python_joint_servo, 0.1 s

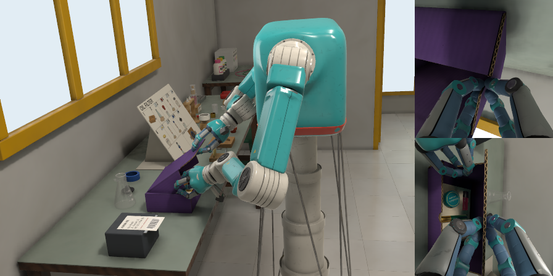R joints 41 15 -81 121 -13 -88 132, 341 50 174, 74 38 -55, 64 -64 42, 2, tips 0 -7 124, 8 0 124, 0 8 123, -9 0 122. L joints 10 46 -63 121 -32 -49 44, 378 156 88, 83 -33 -46, -19 61 -77, 5, tips 0 11 123, 8 0 123, 0 -8 124, -10 0 123. Torso joints 558. Base. Camera -6 1446 685, 20 -93 -31, -98 -19 -8
right.servo_j([0.712, 0.261, -1.420, 2.112, -0.221, -1.539, 2.308])
right.gripper.move(0.002)
right.move_thumb(0.000, -0.007, 0.124)
right.move_index(0.008, 0.000, 0.124)
right.move_middle(0.000, 0.008, 0.123)
right.move_ring(-0.009, 0.000, 0.122)
left.servo_j([0.177, 0.796, -1.108, 2.120, -0.552, -0.858, 0.774])
left.gripper.move(0.005)
left.move_thumb(0.000, 0.011, 0.123)
left.move_index(0.008, 0.000, 0.123)
left.move_middle(0.000, -0.008, 0.124)
left.move_ring(-0.010, 0.000, 0.123)
torso.move(0.558)
base.move(0.000, 0.000, 0.000)

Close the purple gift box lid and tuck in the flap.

right.servo_j([0.711, 0.260, -1.420, 2.108, -0.217, -1.539, 2.307])
right.gripper.move(0.000)
right.move_thumb(0.000, 0.003, 0.118)
right.move_index(-0.007, 0.000, 0.115)
right.move_middle(0.000, -0.005, 0.116)
right.move_ring(0.003, 0.000, 0.116)
left.servo_j([0.176, 0.796, -1.107, 2.121, -0.554, -0.856, 0.776])
left.move_thumb(0.000, 0.012, 0.123)
left.move_index(0.009, 0.000, 0.123)
left.move_middle(0.000, -0.009, 0.124)
left.move_ring(-0.011, 0.000, 0.123)
